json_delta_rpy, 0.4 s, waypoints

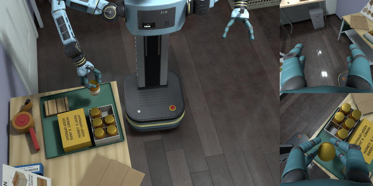R 370 -353 970, 37 36 -85, 70 -71 0, 19, tips 19 -20 129, 19 15 127, -19 30 131, -19 -30 131. L 329 367 1185, 80 -18 -57, -25 -97 -4, 112, tips 19 66 131, 19 -66 131, -19 -66 131, -19 66 131. Base. Camera 1488 -185 2547, -55 3 -84, 10 99 -3

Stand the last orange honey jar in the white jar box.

{"right": {"position": {"x": 105.1, "y": 58.7, "z": -6.9}, "rotation": {"roll": 0.6, "pitch": -0.3, "yaw": 9.1}, "thumb": {"thumb_x": 0.0, "thumb_y": 0.2, "thumb_z": -0.1}, "index": {"index_x": 0.0, "index_y": -0.1, "index_z": -0.1}, "middle": {"middle_x": 0.0, "middle_y": -16.0, "middle_z": -3.6}, "ring": {"ring_x": 0.0, "ring_y": 15.9, "ring_z": -3.7}}, "left": {"position": {"x": 1.4, "y": -0.2, "z": -0.4}}}
